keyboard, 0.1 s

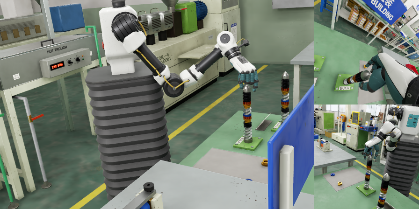R 339 464 1440, 1 100 0, 54 -1 -84, 35, tips 14 11 124, 15 79 126, 6 43 74, -10 41 65, -22 39 59. Base. Camera 728, -4 33 94, 99 11 0

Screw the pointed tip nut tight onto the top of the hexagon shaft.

> x3 ring 0 -1 1
